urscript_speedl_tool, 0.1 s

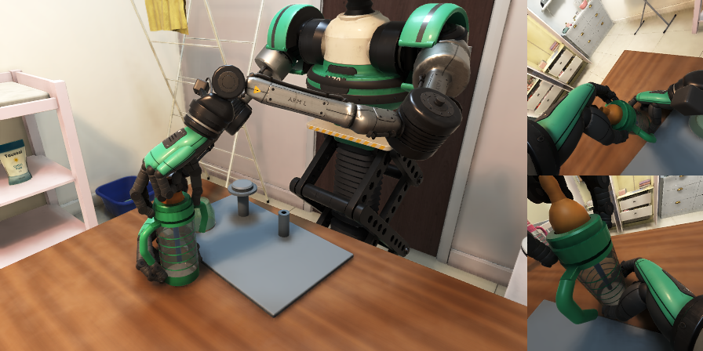R -162 438 553, 54 62 -57, -72 0 -69, 59, tips 15 9 124, 25 83 125, 6 83 125, -10 43 56, -22 42 51. L -157 307 552, 0 100 1, 92 0 39, 61, tips 15 -9 125, 24 -84 125, 6 -84 125, -10 -40 61, -20 -40 55. Base. Camera 461, 0 42 91, 100 1 0

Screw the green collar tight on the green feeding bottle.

speedl(in_tool([0.000, 0.000, 0.000, 0.00, 0.00, 0.00]), a=5) # right
rq_move(138) # right
set_thumb([0.000, 0.000, 0.000]) # right
set_index([0.000, 0.000, 0.000]) # right
set_middle([0.000, 0.000, 0.000]) # right
set_ring([0.000, 0.000, 0.000]) # right
set_little([0.000, 0.000, 0.000]) # right
speedl(in_tool([-0.005, -0.004, -0.004, -0.01, -0.01, 1.91]), a=5) # left
rq_move(134) # left
set_thumb([0.000, 0.000, 0.000]) # left
set_index([0.000, 0.000, 0.000]) # left
set_middle([0.000, 0.000, 0.000]) # left
set_ring([0.001, -0.005, -0.015]) # left
set_little([-0.003, -0.001, -0.013]) # left
set_base([0.000, 0.000, 0.00])
